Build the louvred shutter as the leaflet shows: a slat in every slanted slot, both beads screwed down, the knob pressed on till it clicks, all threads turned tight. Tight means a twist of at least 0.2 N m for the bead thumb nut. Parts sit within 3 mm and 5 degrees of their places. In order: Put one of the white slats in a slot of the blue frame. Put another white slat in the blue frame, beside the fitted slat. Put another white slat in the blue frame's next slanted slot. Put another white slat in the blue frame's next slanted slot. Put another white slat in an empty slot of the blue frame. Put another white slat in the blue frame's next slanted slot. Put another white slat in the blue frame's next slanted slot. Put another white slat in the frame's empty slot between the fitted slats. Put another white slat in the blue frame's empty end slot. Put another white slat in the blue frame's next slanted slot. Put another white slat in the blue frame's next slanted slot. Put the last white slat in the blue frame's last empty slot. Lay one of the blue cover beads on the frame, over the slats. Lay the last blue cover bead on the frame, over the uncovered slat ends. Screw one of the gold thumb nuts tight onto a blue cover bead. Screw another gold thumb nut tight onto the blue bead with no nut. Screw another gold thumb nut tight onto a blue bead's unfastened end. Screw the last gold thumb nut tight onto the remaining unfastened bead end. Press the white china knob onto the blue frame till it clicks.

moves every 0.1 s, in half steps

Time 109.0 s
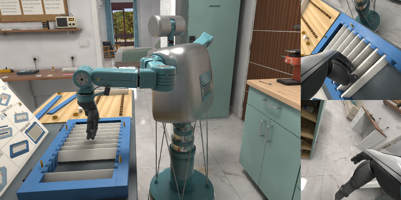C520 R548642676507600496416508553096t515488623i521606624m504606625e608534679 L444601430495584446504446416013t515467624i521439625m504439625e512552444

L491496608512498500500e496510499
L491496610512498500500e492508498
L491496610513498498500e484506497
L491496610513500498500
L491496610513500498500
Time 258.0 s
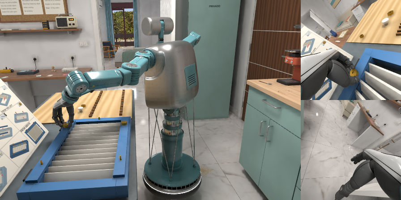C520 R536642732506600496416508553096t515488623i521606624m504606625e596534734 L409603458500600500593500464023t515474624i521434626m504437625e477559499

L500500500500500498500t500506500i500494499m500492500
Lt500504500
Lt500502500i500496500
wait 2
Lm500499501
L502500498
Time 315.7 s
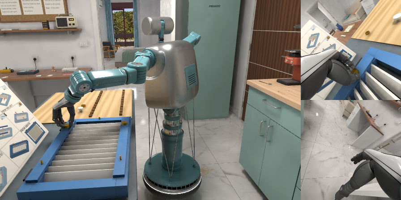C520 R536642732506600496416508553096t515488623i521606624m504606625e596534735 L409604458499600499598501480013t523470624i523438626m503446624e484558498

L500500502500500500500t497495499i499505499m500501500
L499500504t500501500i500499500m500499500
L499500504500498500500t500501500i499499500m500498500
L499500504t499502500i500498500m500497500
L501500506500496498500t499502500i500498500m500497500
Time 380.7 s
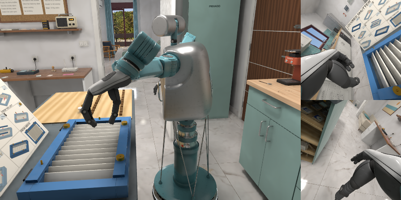C520 R522642682507600498404508527096t515488623i521606624m504606625e579534702 L467563382491598485590515541033t516477624i522429625m504429625e477549456

L423422510494486521500e505540497
L411434528500494520500e509538494
L404448545504500519500e509534494
L401464558511506516500e509530496
L403480571516510513500e511528494
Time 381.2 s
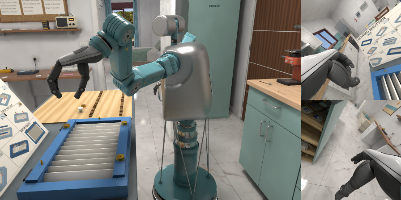C520 R522642682507600498404508527096t515488623i521606624m504606625e579534702 L443547390476596486584528546033t516477624i522429625m504429625e479558454

L410498578521512508500e511526494
L419514580524512503500e511522494
L432526580527510497500e513522494
L442532576527510495500e514516492
L454534569526508493500e511514496
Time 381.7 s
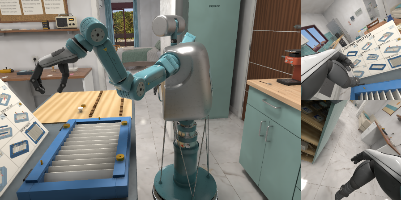C520 R522642682507600498404508527096t515488623i521606624m504606625e579534702 L423551412476597508588518543033t516477624i522429625m504429625e482563453

L469532557522506492500e509510496
L479528545520504492500e507508497
L486520532515502495500e505504497
L493512517509502498500
L497504506
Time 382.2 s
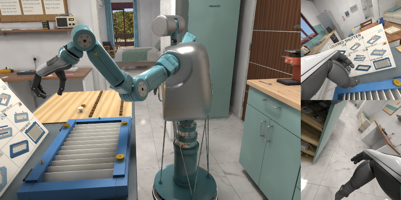C520 R522642682507600498404508527096t515488623i521606624m504606625e579534702 L417557423483596523590506542033t516477624i522429625m504429625e484565452

hold
hold
hold
hold
L499500504
L492502511
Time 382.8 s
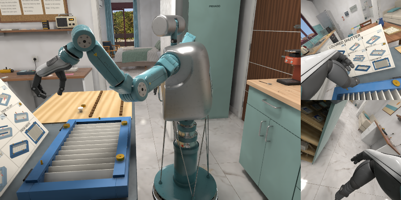C520 R522642682507600498404508527096t515488623i521606624m504606625e579534702 L417557424483596524591506542033t516477624i522429625m504429625e484565452

L484504521500500498500
L473504534500502498500
L467504547500502498500
L458506559500504498500
L451506572503504496500
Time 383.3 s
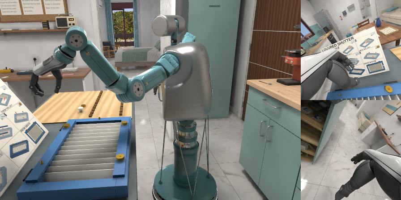C520 R522642682507600498404508527096t515488623i521606624m504606625e579534702 L408559435485596524592504540033t516477624i522429625m504429625e480567455

L448506590502506498500
L445506605500508498500e469508525
L444506622500510498500e468504526
L448506634500510498500e466502530
L451506649500512500500e463504536
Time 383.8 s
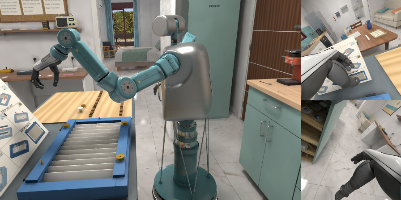C520 R522642682507600498404508527096t515488623i521606624m504606625e579534702 L394560467490596525594501533033t516477624i522429625m504429625e471568462

L458506663500514500500e460500539
L471506674500516500500e459496541
L484508680498518502500e461492543
L497510683496520501500e463488546
L512514682496520499500e465482546
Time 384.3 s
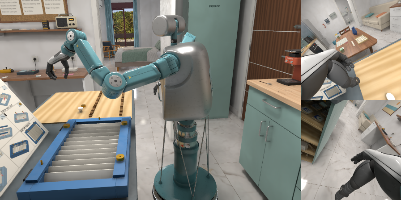C520 R522642682507600498404508527096t515488623i521606624m504606625e579534702 L389562513494597523598502518033t516477624i522429625m504429625e461566473

L527520676496520499500e467480545
L541526667494518501500e469480545
L552532653492518500500e473480544
L559536636492518498500e475474544
L565540618492516498500e480472541
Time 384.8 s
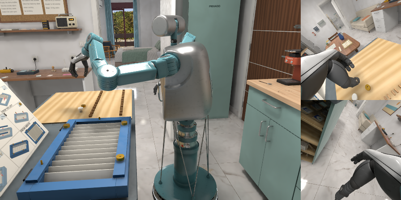C520 R522642682507600498404508527096t515488623i521606624m504606625e579534702 L402571554497599516600503502033t516477624i522429625m504429625e453560486

L564544600490514498500e482472539
L564544582488512498500e485472536
L561544563488510498500e488474532
L556542547490510498500e491476525
L548540536490508498500e493478523
